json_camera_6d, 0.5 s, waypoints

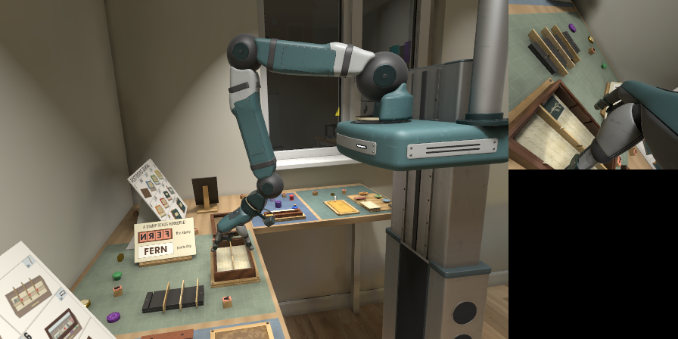R -70 238 939, -1 89 46, -100 2 -7, 70, tips 15 -12 123, 16 102 125, 6 44 75. Base. Camera 503, -5 -98 -21
{"arm": {"position": [-0.070, 0.238, 0.939], "rotation": [0.068, 0.458, -0.887, -0.998, 0.022, -0.065], "gripper": 0.070, "thumb": [0.015, -0.012, 0.123], "index": [0.016, 0.102, 0.125], "middle": [0.006, 0.044, 0.075]}, "base": [0.000, 0.000, 0.000]}

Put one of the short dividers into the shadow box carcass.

{"arm": {"position": [-0.148, 0.235, 0.894], "rotation": [-0.078, 0.273, -0.959, -0.997, -0.015, 0.077], "gripper": 0.044, "thumb": [0.015, 0.003, 0.125], "index": [0.016, 0.079, 0.125], "middle": [0.007, 0.044, 0.075]}, "base": [0.000, 0.000, 0.000]}
